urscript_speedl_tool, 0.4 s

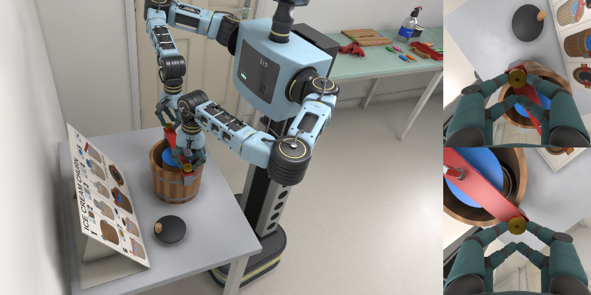R -91 743 951, 0 100 0, -91 0 40, 24, tips 18 -20 131, 19 20 131, -19 6 127, -19 -7 127. L -16 744 756, 0 100 0, -100 0 6, 24, tips 19 20 131, 19 -20 131, -19 -6 126, -19 7 126. Base. Camera 952, 8 66 75, 99 -12 0

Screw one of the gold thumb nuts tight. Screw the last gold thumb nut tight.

speedl(in_tool([-0.001, -0.007, 0.000, 0.00, 0.00, 0.34]), a=5) # right
rq_move(235) # right
set_thumb([0.000, 0.000, 0.000]) # right
set_index([-0.001, -0.002, -0.002]) # right
set_middle([0.000, 0.000, 0.000]) # right
set_ring([0.000, 0.000, 0.000]) # right
speedl(in_tool([0.000, -0.006, 0.001, 0.00, 0.00, 0.36]), a=5) # left
rq_move(234) # left
set_thumb([0.000, 0.000, 0.000]) # left
set_index([0.000, 0.000, 0.000]) # left
set_middle([0.000, 0.000, 0.000]) # left
set_ring([0.000, 0.000, 0.000]) # left
set_base([0.000, 0.000, 0.000])
